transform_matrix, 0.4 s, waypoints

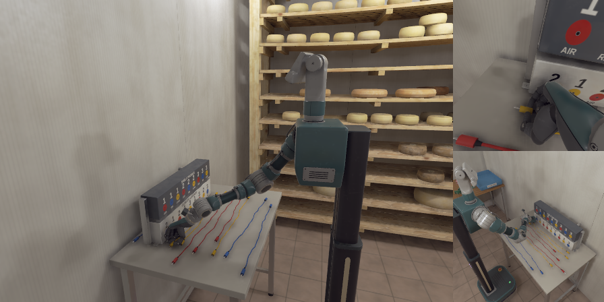R 633 59 4, 12 45 -89, 97 -26 0, 2, tips 18 34 106, 19 57 108, 6 45 65, -10 42 58, -22 41 53. Base. Camera 121 1009 733, 24 -93 -27, -97 -25 -2
matrix: 0.232 0.966 0.117 0.633 0.856 -0.260 0.448 0.059 0.463 -0.004 -0.887 0.004; gripper: 0.002; thumb: 0.018 0.034 0.106; index: 0.019 0.057 0.108; middle: 0.006 0.045 0.065; ring: -0.010 0.042 0.058; little: -0.022 0.041 0.053
base: 0.000 0.000 0.000

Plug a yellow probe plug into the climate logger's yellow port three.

matrix: 0.088 0.995 0.039 0.641 0.882 -0.096 0.461 0.114 0.463 -0.006 -0.886 0.000; gripper: 0.000; thumb: 0.018 0.042 0.103; index: 0.020 0.049 0.104; middle: 0.006 0.045 0.063; ring: -0.010 0.043 0.056; little: -0.021 0.041 0.053
